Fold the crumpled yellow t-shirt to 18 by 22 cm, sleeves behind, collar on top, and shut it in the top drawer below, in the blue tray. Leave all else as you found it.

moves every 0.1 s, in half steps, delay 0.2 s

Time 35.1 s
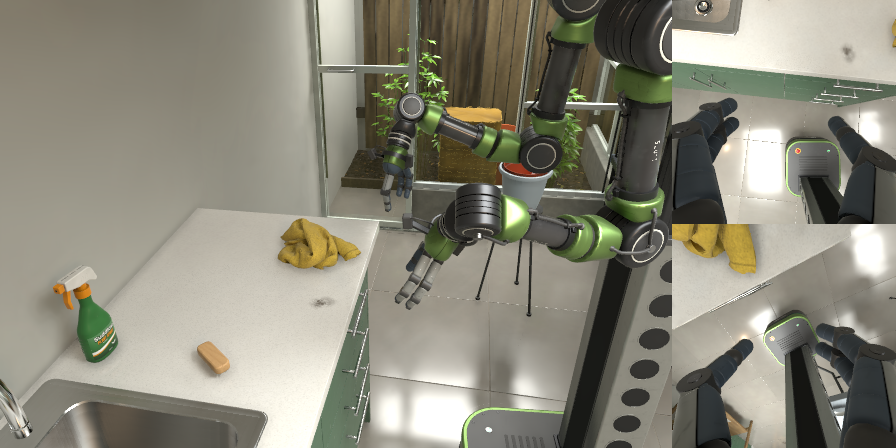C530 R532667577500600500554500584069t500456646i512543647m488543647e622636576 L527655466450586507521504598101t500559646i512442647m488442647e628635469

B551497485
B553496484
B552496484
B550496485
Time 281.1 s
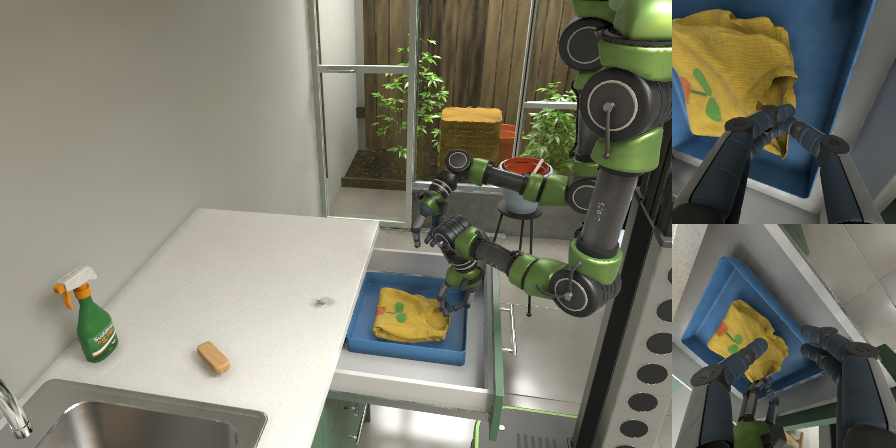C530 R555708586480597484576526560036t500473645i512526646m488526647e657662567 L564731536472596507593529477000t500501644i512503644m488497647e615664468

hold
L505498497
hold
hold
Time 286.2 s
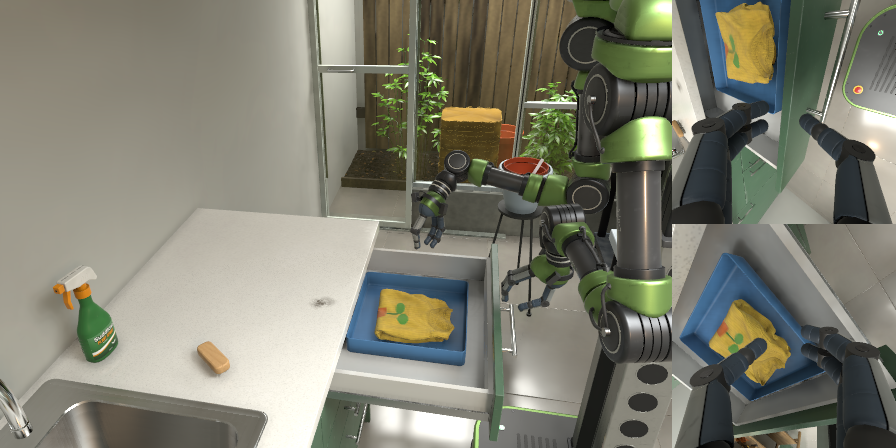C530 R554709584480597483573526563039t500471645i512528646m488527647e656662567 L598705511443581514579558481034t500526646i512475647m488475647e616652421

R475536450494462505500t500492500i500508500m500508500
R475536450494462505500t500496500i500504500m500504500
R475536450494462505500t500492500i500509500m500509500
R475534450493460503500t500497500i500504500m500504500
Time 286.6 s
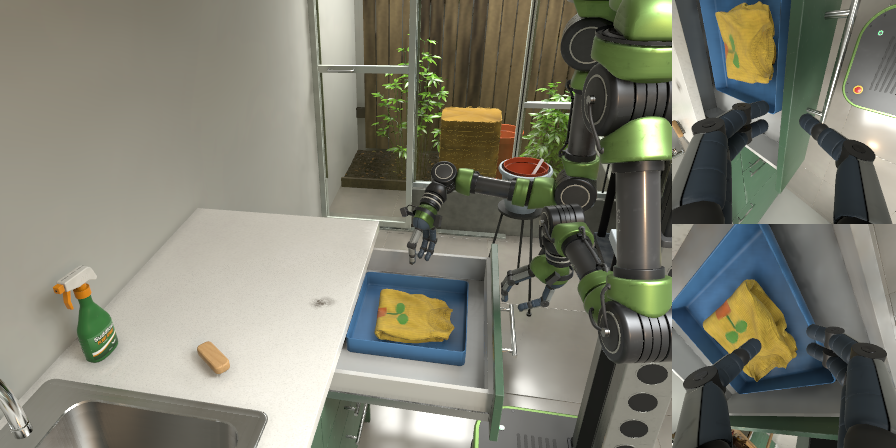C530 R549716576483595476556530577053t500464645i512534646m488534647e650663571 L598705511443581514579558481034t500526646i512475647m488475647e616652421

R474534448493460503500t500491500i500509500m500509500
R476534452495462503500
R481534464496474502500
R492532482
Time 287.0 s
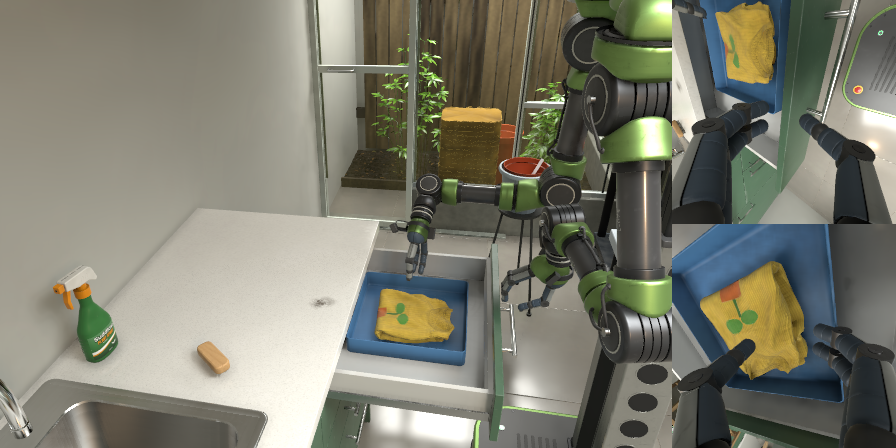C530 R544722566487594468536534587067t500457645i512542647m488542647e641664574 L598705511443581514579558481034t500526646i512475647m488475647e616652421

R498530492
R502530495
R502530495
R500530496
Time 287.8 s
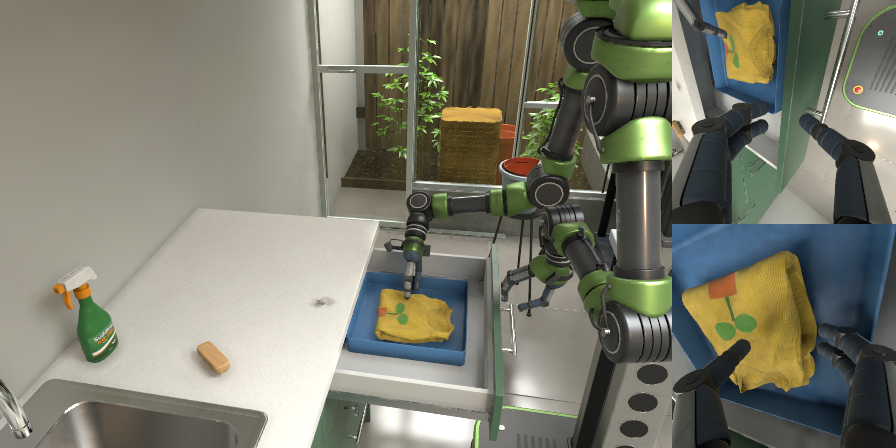C530 R542733562490594466528535589074t500454645i512545646m488545647e633663576 L598705511443581514579558481034t500526646i512475647m488475647e616652421

R500516491
R500514491
R499510489
R499504487
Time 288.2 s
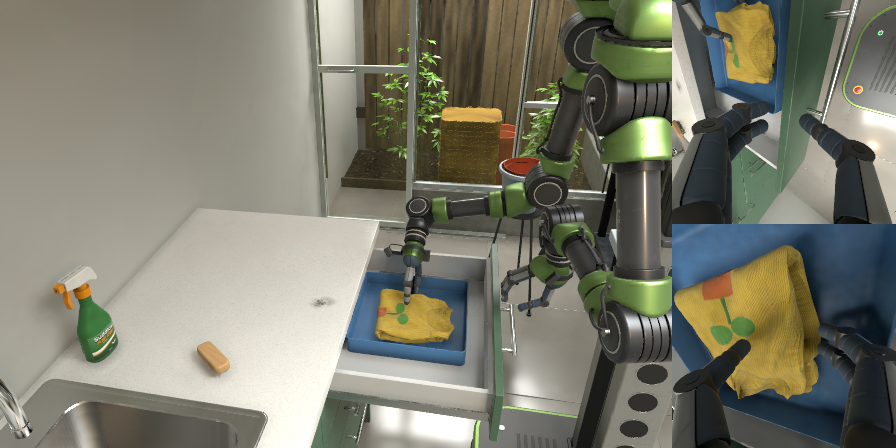C530 R542736560490594466528535589074t500454645i512545646m488545647e632663576 L598705511443581514579558481034t500526646i512475647m488475647e616652421

R499502487
R499500487
R499500487
R499500487
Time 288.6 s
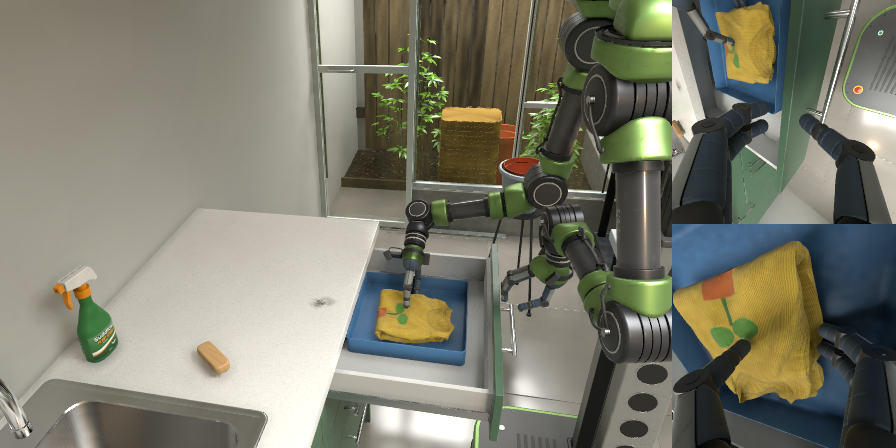C530 R541737558490594466528535589075t500454645i512545646m488545647e632663576 L598705511443581514579558481034t500526646i512475647m488475647e616652421

R499500487
R499498489
hold
R500498496
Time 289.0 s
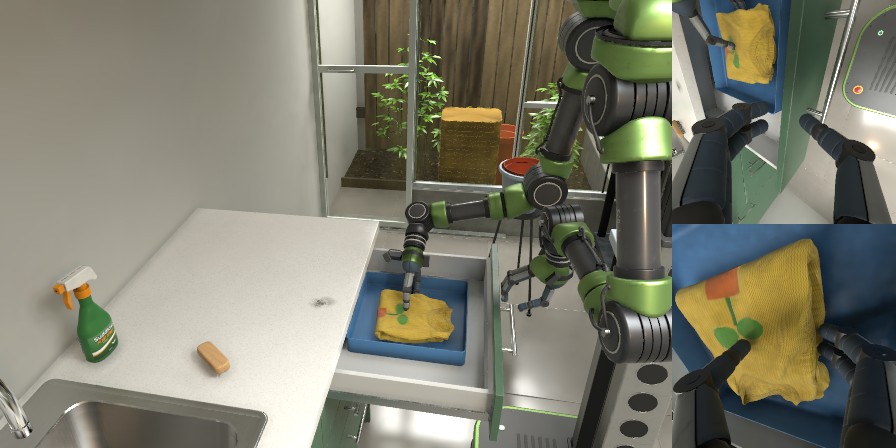C530 R541738556490594466528535589075t500454645i512545646m488545647e632663576 L598705511443581514579558481034t500526646i512475647m488475647e616652421

hold
hold
hold
R503496505
R504490509
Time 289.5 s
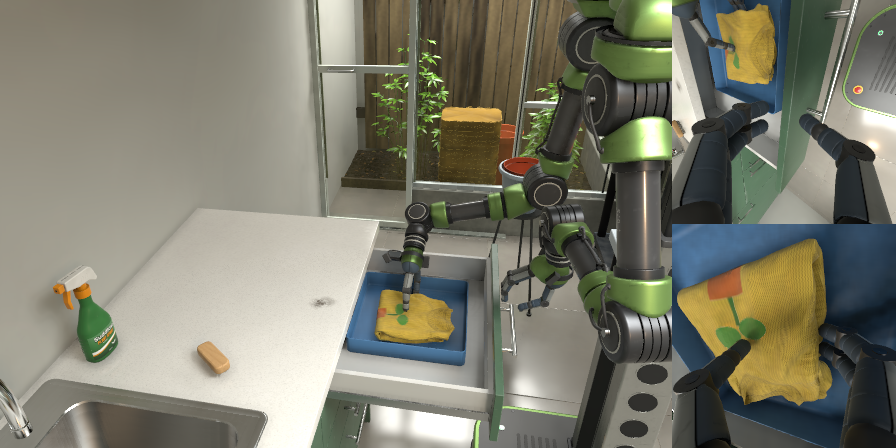C530 R541737555490594466528535589075t500454645i512545646m488545647e632663576 L598705511443581514579558481034t500526646i512475647m488475647e616652421

R506488513
R506486513
R506478513
R504466514
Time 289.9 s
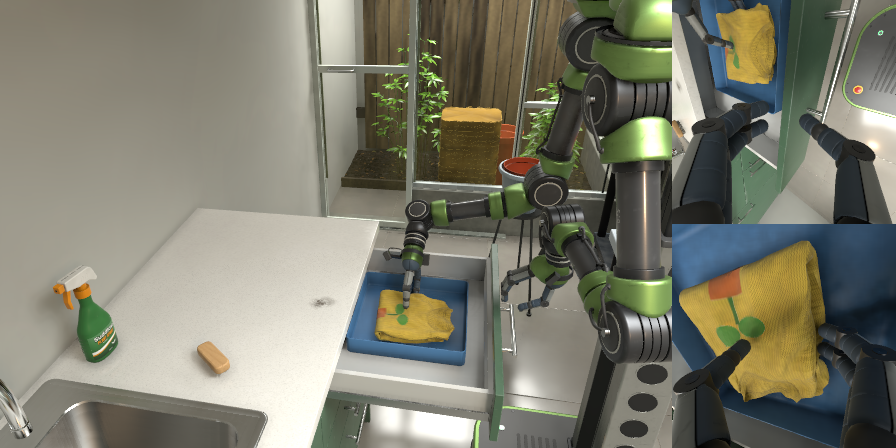C530 R541736557490594466528535589075t500454645i512545646m488545647e632663576 L598705511443581514579558481034t500526646i512475647m488475647e616652421

R504460514
R506458513
R507454515
R508450516
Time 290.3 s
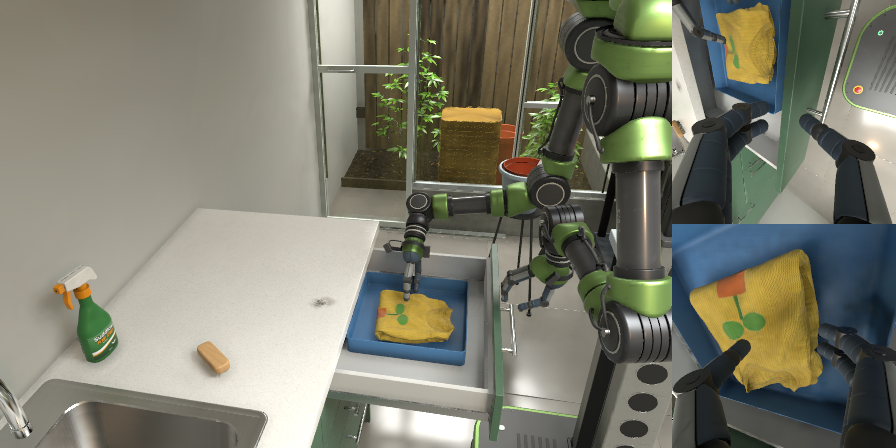C530 R541731559489594466528535589075t500454645i512545646m488545647e634663576 L598705511443581514579558481034t500526646i512475647m488475647e616652421

R508448516
R509448516
R509448516
R510446517500502500500
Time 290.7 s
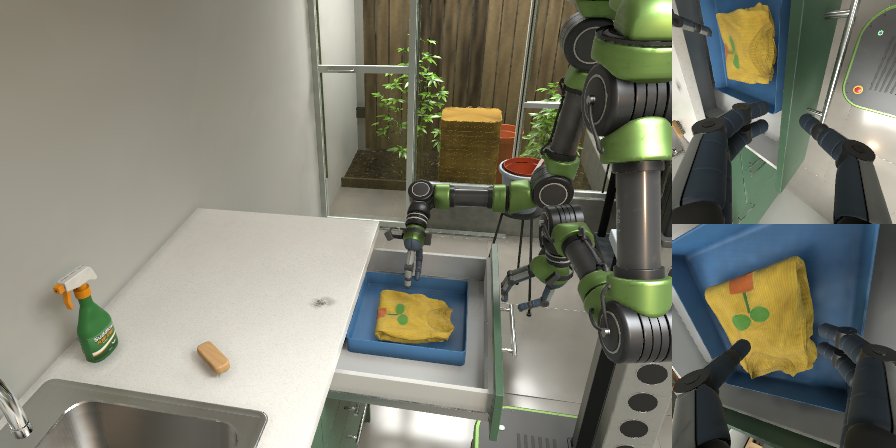C530 R542722562489594466528535589075t500454645i512545646m488545647e636663576 L598705511443581514579558481034t500526646i512475647m488475647e616652421

R515444533500512500500
R522442552502522499500
R526440565504530498500
R529440568504534498500
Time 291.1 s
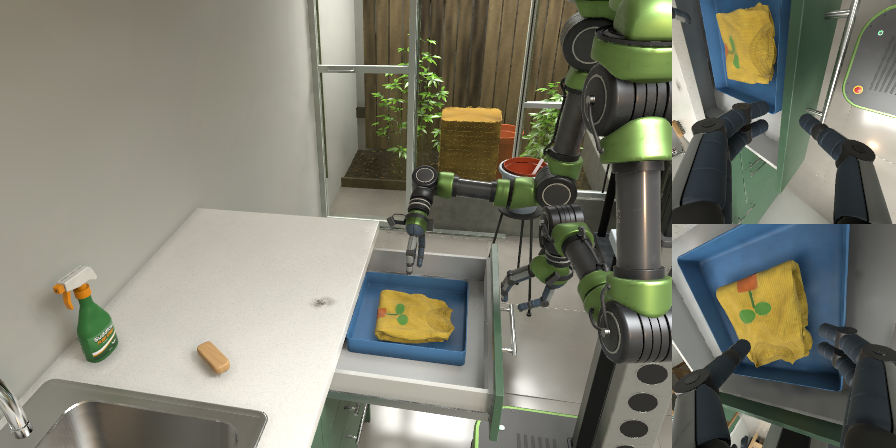C530 R544713566488594467532535588075t500454645i512545646m488545647e638663575 L598705511443581514579558481034t500526646i512475647m488475647e616652421

R527438569504534498500
R529440568504534498500
R527440569505534497500
R526444565505532497500
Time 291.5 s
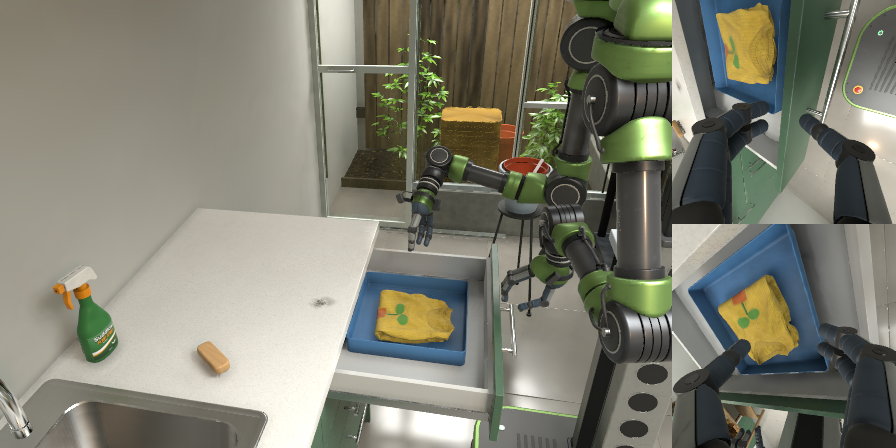C530 R549702578483594472549533581075t500454645i512545646m488545647e645664573 L598705511443581514579558481034t500526646i512475647m488475647e616652421

R519460546504522498500
R511480524502512499500
hold
hold
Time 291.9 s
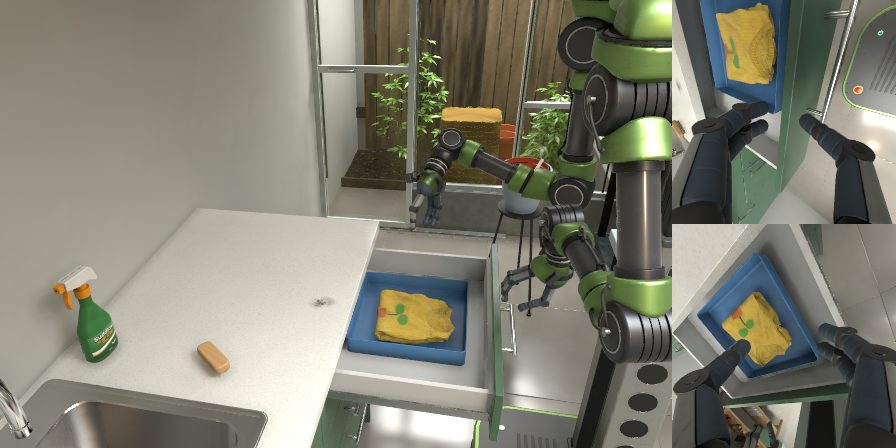C530 R553694588480595477562531572075t500454645i512545646m488545647e648663571 L598705511443581514579558481034t500526646i512475647m488475647e616652421

R502498499
L504504498t500501500i500499500m500499500
L518520496501500502500
L532540492502500504500
L539552489501500506500
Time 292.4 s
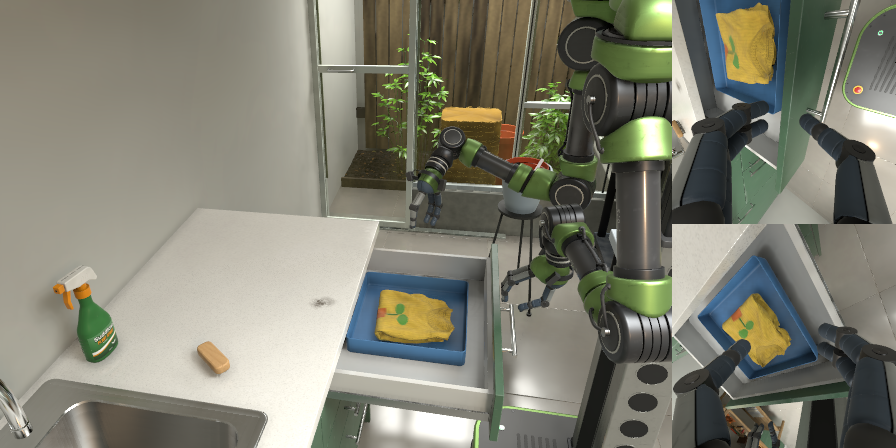C530 R553693589479595478563530571075t500454645i512545646m488545647e648663571 L598706511443581514579558481034t500526646i512475647m488475647e616652421

L536558488501500506500
L529558491
L520560495502500504500
L512558497502500504500
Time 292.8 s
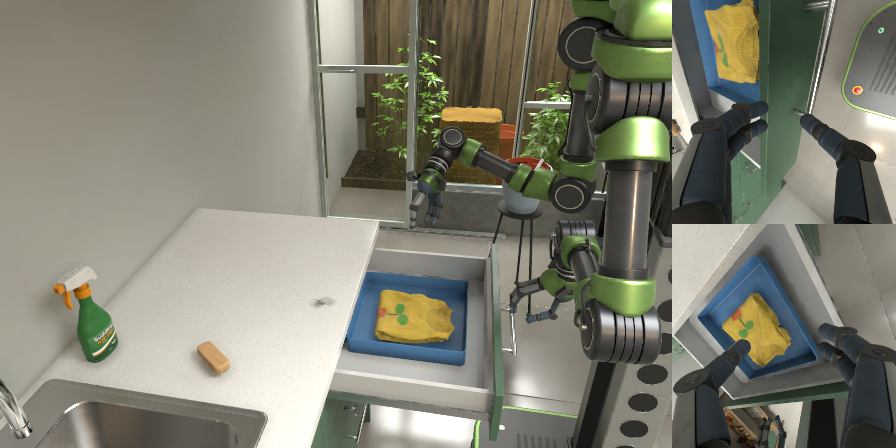C530 R553693589479595478563530571075t500454645i512545646m488545647e648663571 L604715510440579514577561481035t500527646i512475647m488474647e608651421

L505558497
L500556500502500504500
L496552500t500499500m500501500
L492546502
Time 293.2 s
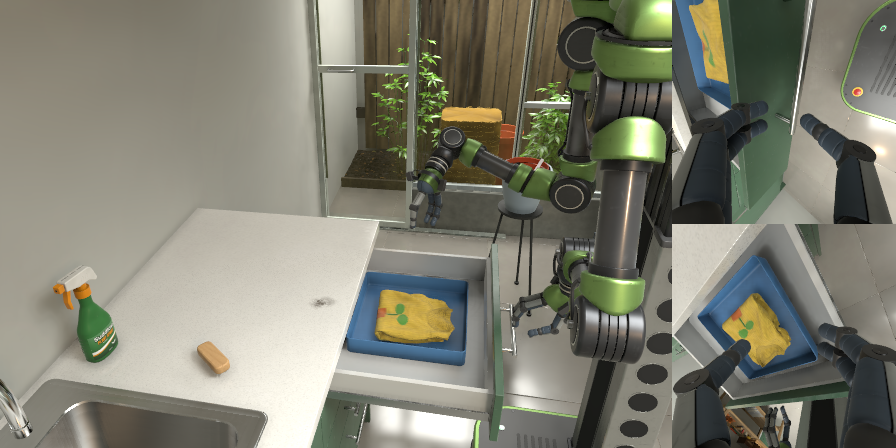C530 R553693589479595478563530571075t500454645i512545646m488545647e648663571 L606725509438578515575563482035t500527646i512474647m488474647e604652423

L487540501t500498500i500501500
L482534504m500501500
L480532505
L478528506t500499500i500502500m500502500
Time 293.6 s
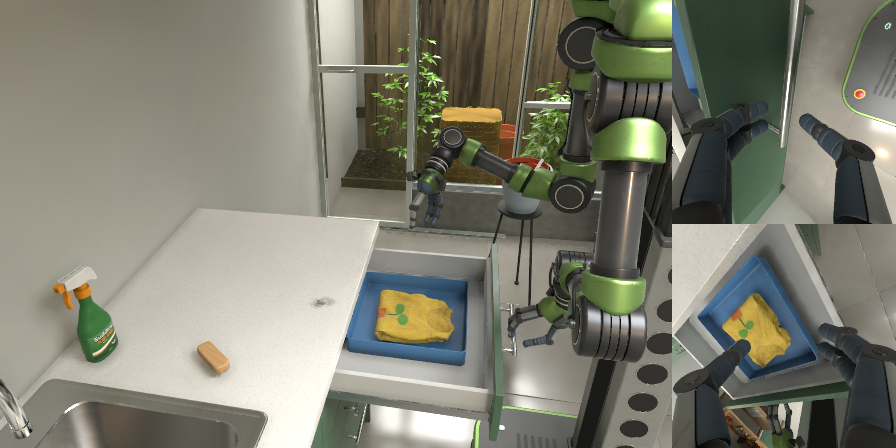C530 R553693589479595478563530571075t500454645i512545646m488545647e648663571 L604733509438577515575564482034t500526646i512475647m488475647e605653425

L480526505
L486518502
hold
hold
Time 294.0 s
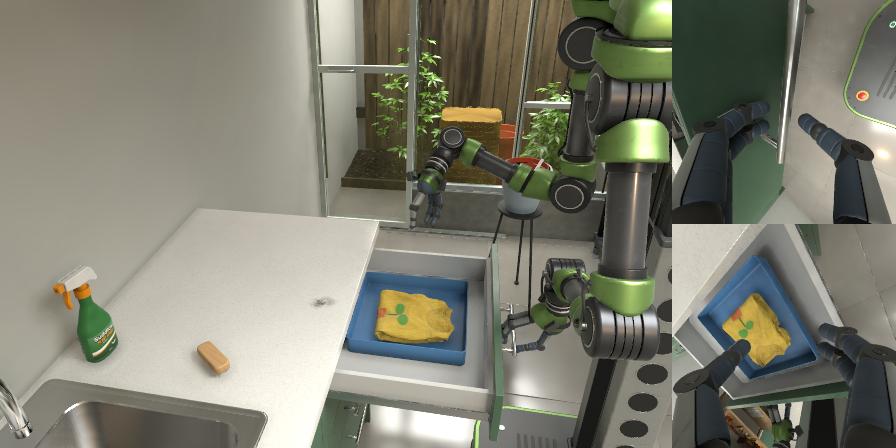C530 R553693589479595478563530571075t500454645i512545646m488545647e648663571 L600738510438577515575564482031t500525646i512476647m488477647e610654425

hold
Lt500495500i500505500m500504500
Lt500494500m500505500
Lt500494500i500506500m500505500
Lt500494500i500506500m500505500
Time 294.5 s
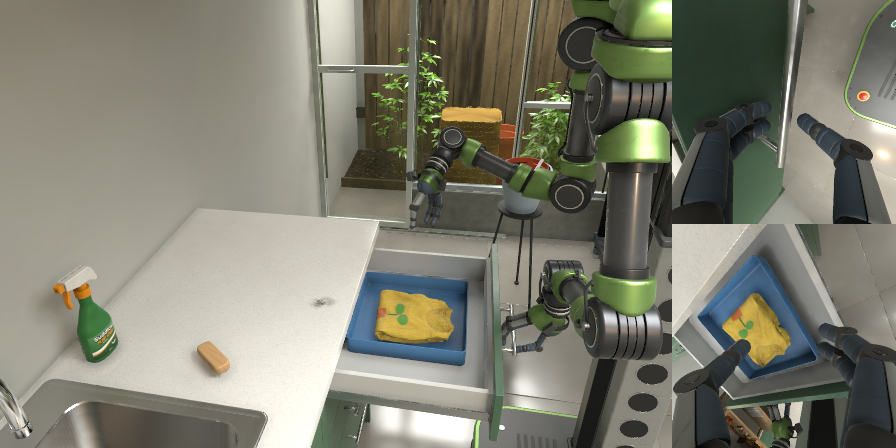C530 R553693589479595478563530571075t500454645i512545646m488545647e648663571 L599739511438577515575564482026t500522646i512479647m488479647e611654426

Lt500494500i500506500m500505500
Lt500494500i500506500m500505500
Lt500494500i500506500m500505500
Lt500494500i500506500m500505500
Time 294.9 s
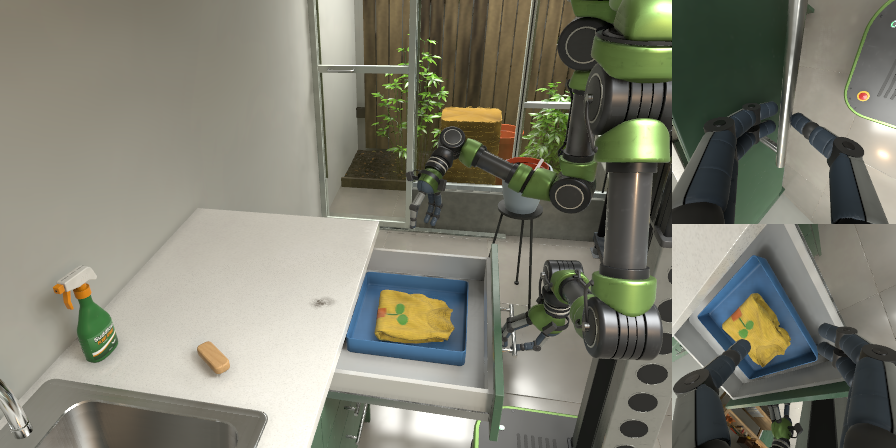C530 R553693589479595478563530571075t500454645i512545646m488545647e648663571 L599739511438577515575564482013t500515646i512486647m488485647e611654426

Lt500494500i500506500m500505500
Lt500495500i500506500m500506500
Lm500506500
Lt500496498i500503499m500502499
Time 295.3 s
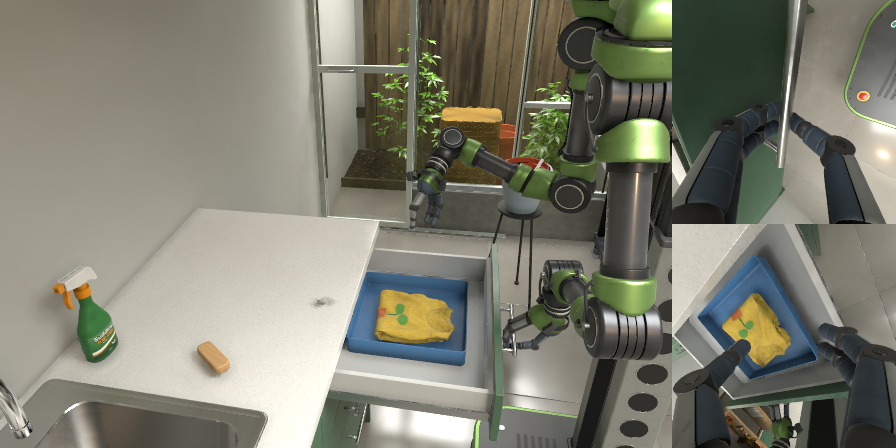C530 R553693589479595478563530571075t500454645i512545646m488545647e648663571 L599739511438577515575564482000t500508646i512492647m488490647e611654426

Lt500487493i500509495m500508496
Lt500477486i500516490m500515491
Lt500471480i500522487m500520488
Li500520488
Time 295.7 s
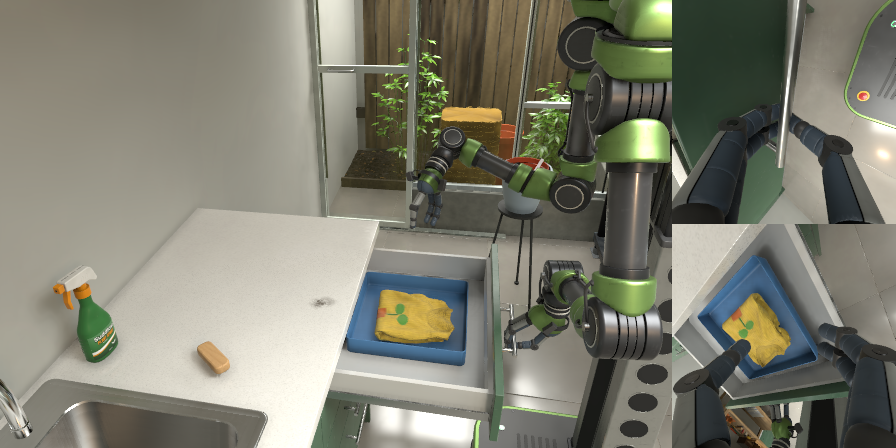C530 R553693589479595478563530571075t500454645i512545646m488545647e648663571 L600739510438577515575564482000t500505645i512497646m488496645e611654426

hold
L496494502501500502500
L488494503502502504500
L485494505
L481494507500500504500
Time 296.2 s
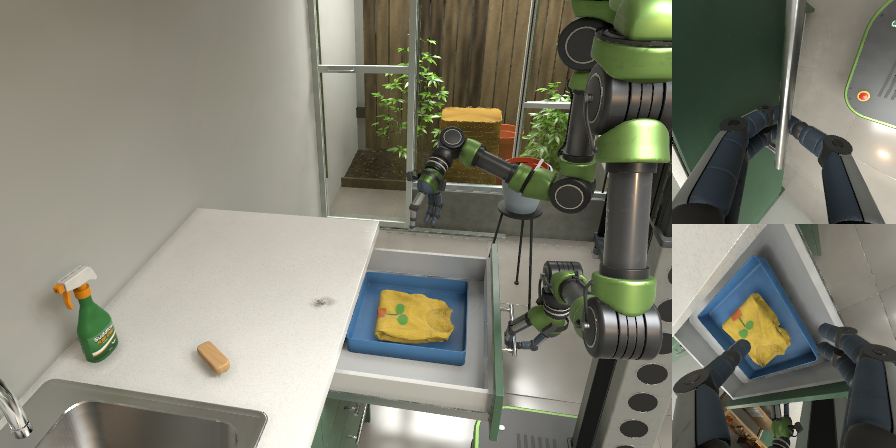C530 R553693589479595478563530571075t500454645i512545646m488545647e648663571 L599740511438577515575564482000t500503643i512499644m488499643e611654426

L481494507500500504500
L479494507501500506500
L481494507
L479494507502500504500
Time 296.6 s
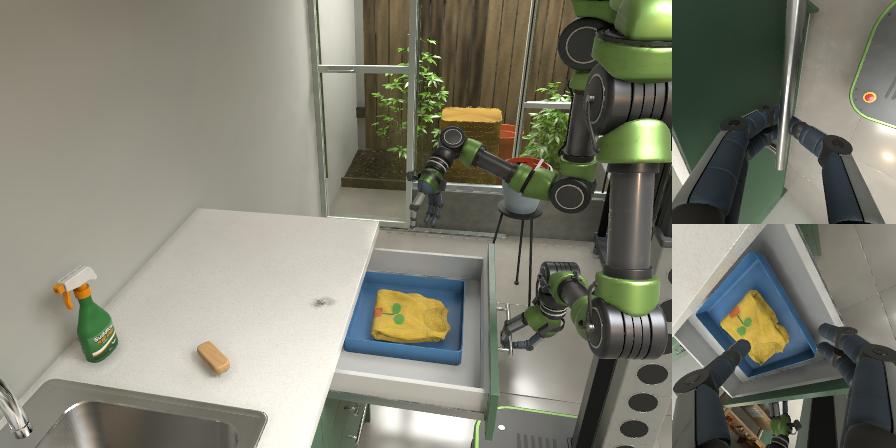C530 R553693589479595478563530571075t500454645i512545646m488545647e648663571 L596740511436575515573566482000t500503643i512500644m488499643e613654426

L475494507503500505500
L468494508502500508500
L465494510502500510500
L463494510502500510500
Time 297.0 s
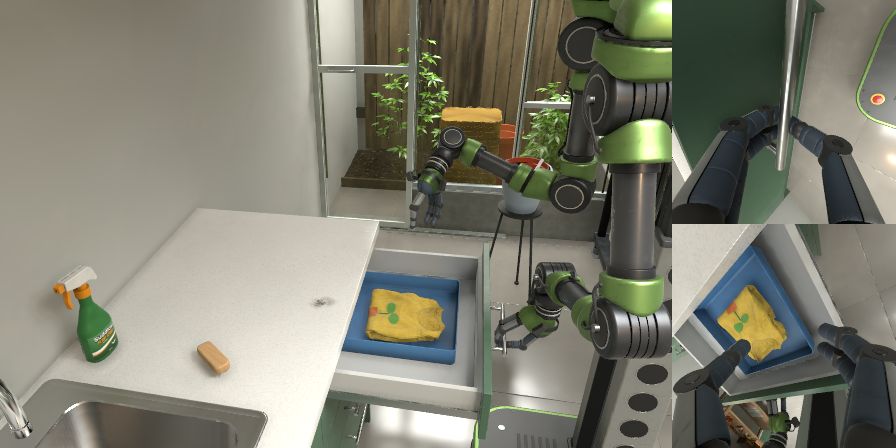C530 R553693589479595478563530571075t500454645i512545646m488545647e648663571 L593740512434573516571568482000t500503643i512500644m488499643e616655426

L461494511502500510500
L461494511502500510500
L457494511502500510500
L453494513503500512500
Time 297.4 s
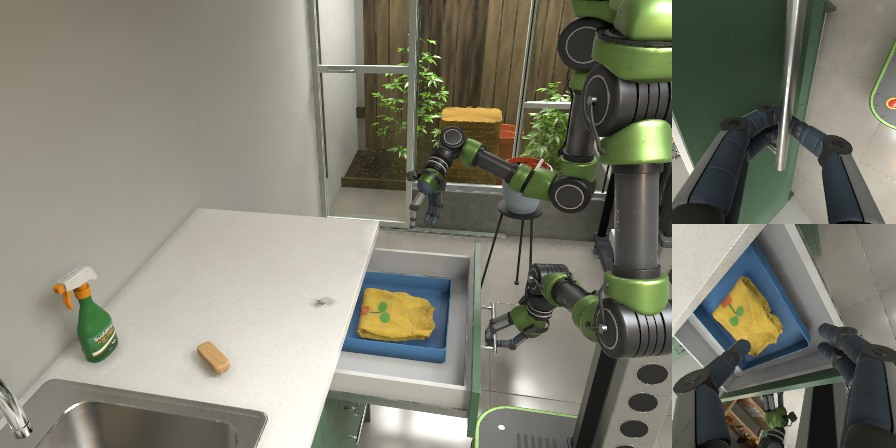C530 R553693589479595478563530571075t500454645i512545646m488545647e648663571 L586740514430569517567572483000t500503643i512500644m488499643e619655428

L449494514503500512500
L448494515503500512500
L446494516503500512500
L446494516503500512500
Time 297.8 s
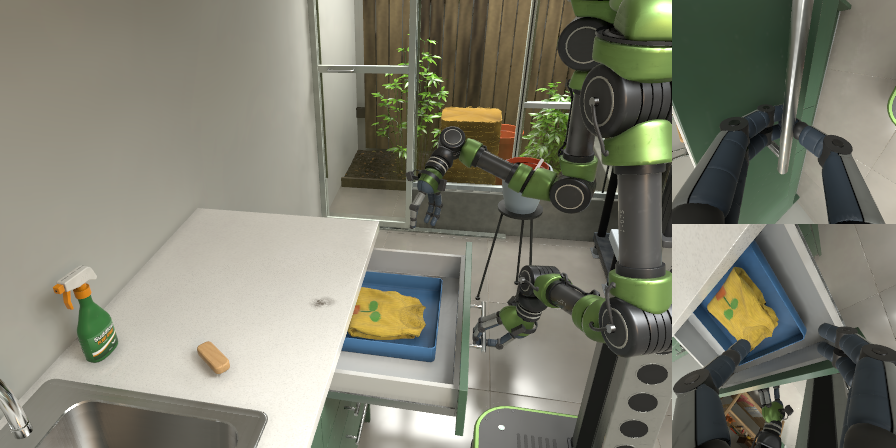C530 R553693589479595478563530571075t500454645i512545646m488545647e648663571 L578740515426564518562577485000t500503643i512500644m488500643e622656430

L448494515503500512500
L448494515503500512500
L448494515503500512500
L446494516503500512500t500480487i500513493m500511494
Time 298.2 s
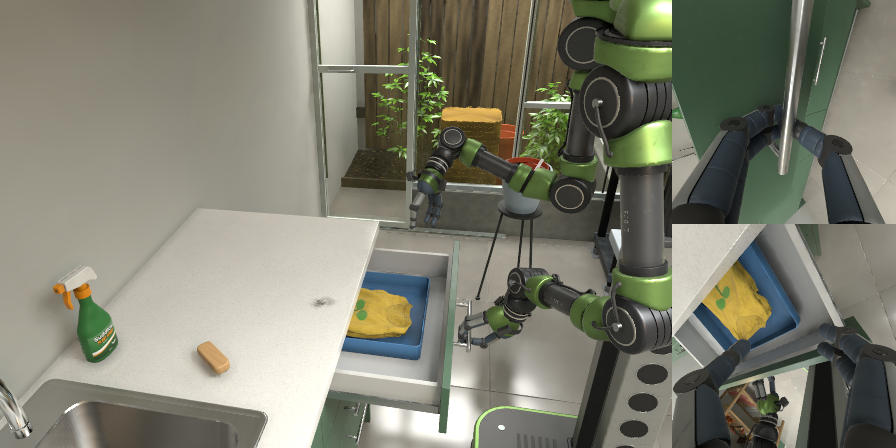C530 R553693589479595478563530571075t500454645i512545646m488545647e648663571 L569739518421559519557581486000t500502643i512500644m488500643e626657434

L445494514503500512500t500486491i500508495m500506496
L445494514503502512500t500491495i500503498m500501499
L449494513502500510500t500497498i500499500m500497501
L447496513502500510500t500495498m500498501
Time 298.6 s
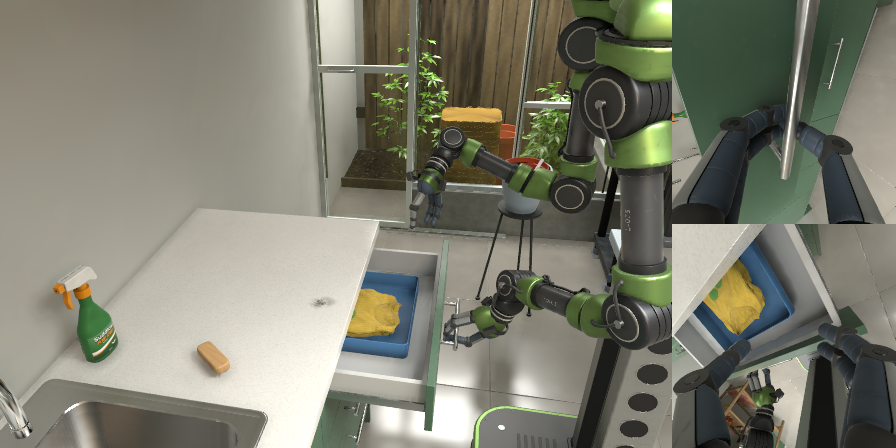C530 R553693589479595478563530571075t500454645i512545646m488545647e648663571 L560739520417553520551585487000t500503643i512500644m488499643e628659439

L447498513502500508500t500484491i500509496m500507497
R500500500 L449498513502500508500t500474482i500517490m500515491
L449498513503500507500t500474482i500517490m500516491
L451498514503500507500t500475483i500517490
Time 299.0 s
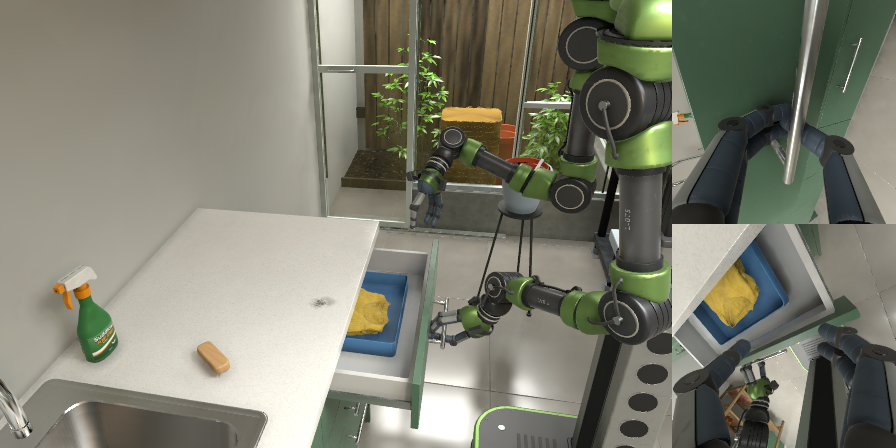C530 R553693589479595478563530571075t500454645i512545646m488545647e648663571 L551739522414547521546588489000t500504643i512499644m488499643e629660444

L451496514503500505500t500476485m500515492
L451496514501500506500
L451496514501500506500i500517490
L449496514502500508500
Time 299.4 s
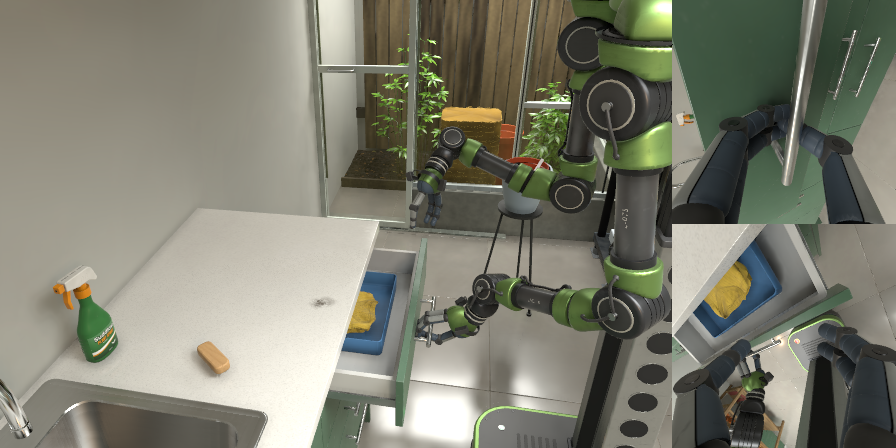C530 R553693589479595478563530571075t500454645i512545646m488545647e648663571 L543739524413543521542590490000t500501642i512500643m488500642e628661450

L449496513
L449496514503500507500
L451496514503500507500
L451496514502500508500t500477484
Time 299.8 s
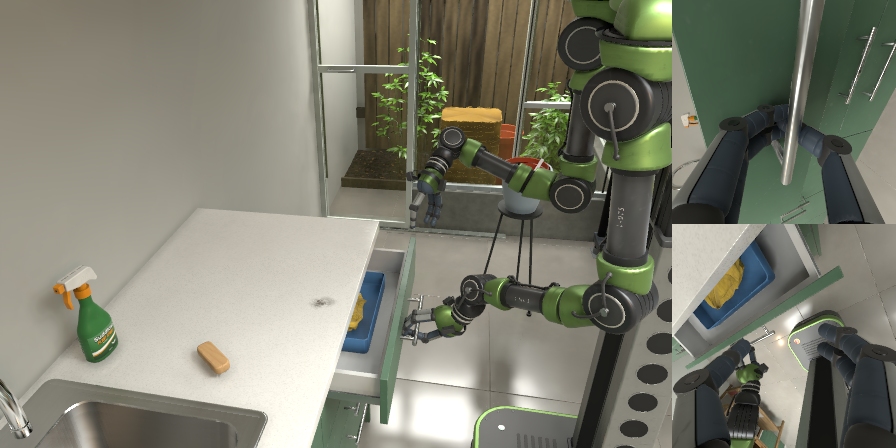C530 R553693589479595478563530571075t500454645i512545646m488545647e648663571 L534739526411540522539592490000t500501642i512500643m488500643e625662455

L451496514501500506500t500482488i500513493m500511494
L451496514501500506500t500487492i500508496m500506497
L453496513t500493496i500503498m500501499
L457498511502500504500t500499500i500498501m500497502
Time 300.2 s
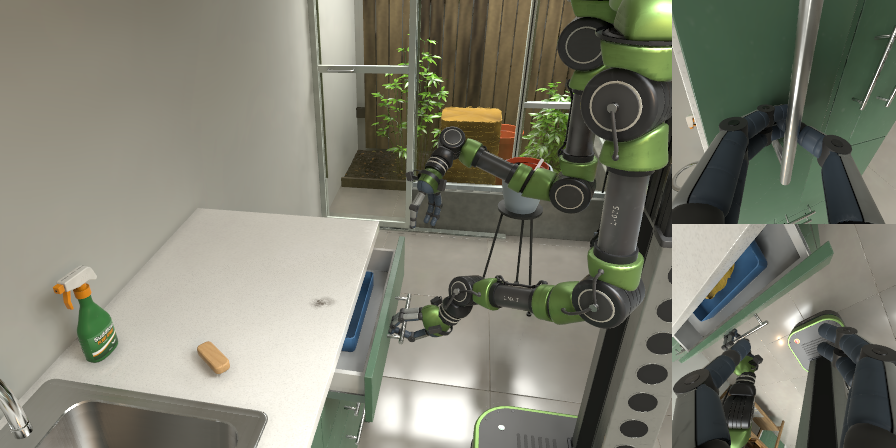C530 R553693589479595478563530571075t500454645i512545646m488545647e648663571 L526739528409536522535593491000t500501642i512500643m488499643e622663460

L461498511t500498499i500500501m500498501
L465498510501500502500t500486492i500510496m500508497
L465498510t500476483i500518490m500516491
L464498508t500475483i500518489m500516491
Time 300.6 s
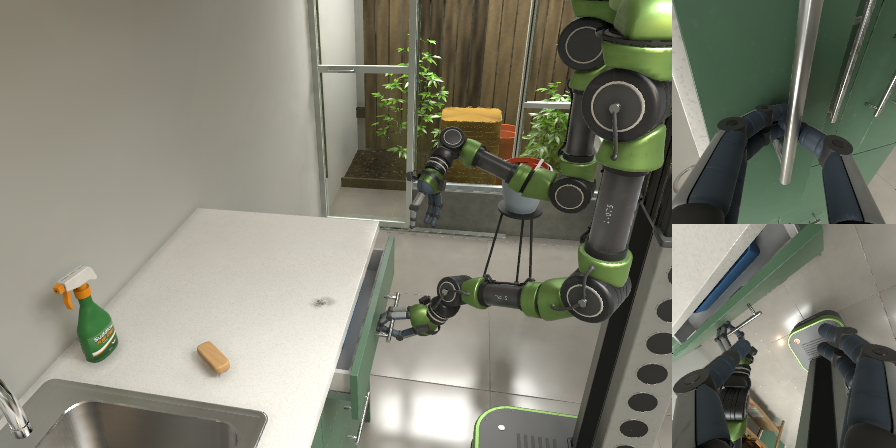C530 R553693589479595478563530571075t500454645i512545646m488545647e648663571 L519738530409534522533594492000t500503643i512498644m488497644e618664465

L462498509501500502500
L465496510t500478485m500515492
L475496507t500477485i500517490
hold
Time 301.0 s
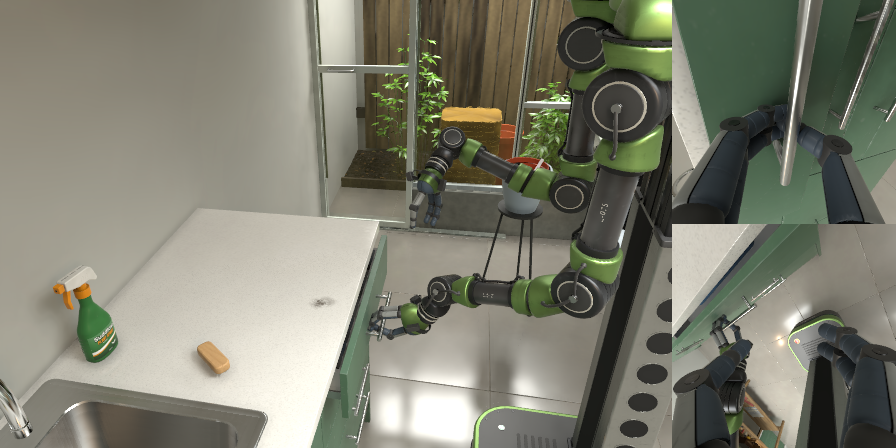C530 R553693589479595477563530571075t500454645i512545646m488545647e648663571 L513738532408533522532594492000t500500641i512501643m488500643e615664468

hold
hold
L488498503
L478498506501500502500t500480487i500515492m500513493
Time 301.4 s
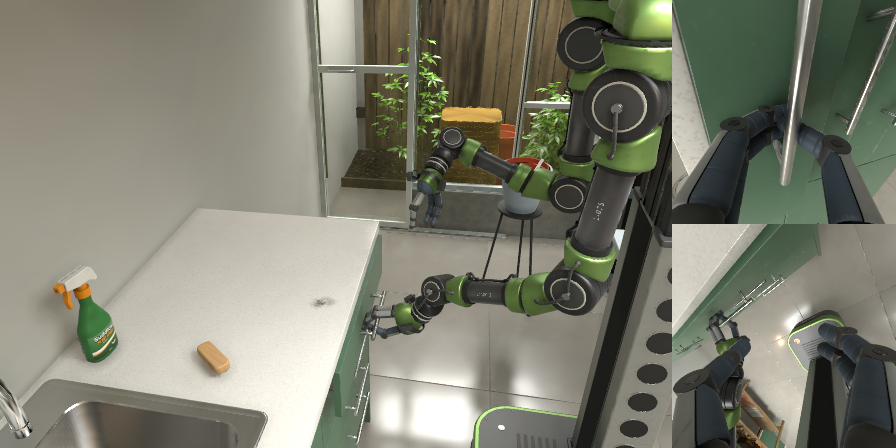C530 R553693589479595477563530571075t500454645i512545646m488545647e648663571 L510738532408533522532594492000t500500641i512501643m488500643e612663470

L470496507t500486491i500510495m500509496
L468496508t500491495i500505497m500504498
L468498508t500497498i500501499m500499500
L468498508501500502500t500496498i500502499m500501500
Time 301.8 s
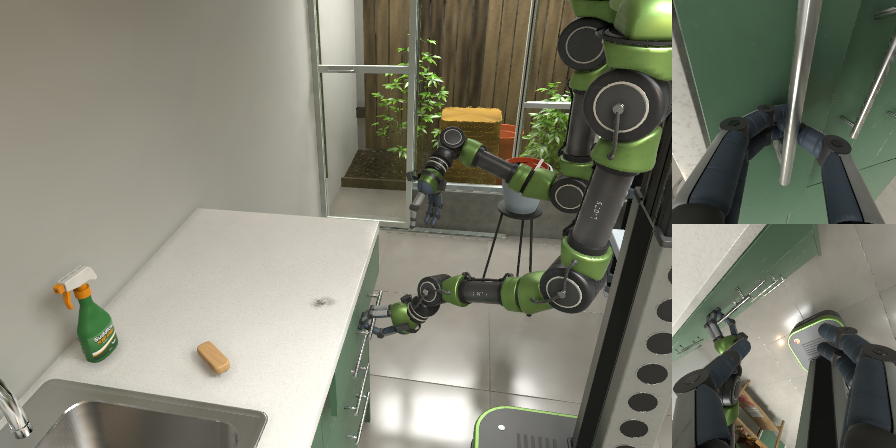C530 R553693589479595477563531571075t500454645i512545646m488545647e648663571 L507738533408532522531595492000t500500642i512500644m488499643e611663472

L468498508t500484490i500512494m500510495
L471498509t500477484i500518490m500516491
L475498507m500516491
L480498505t500478485
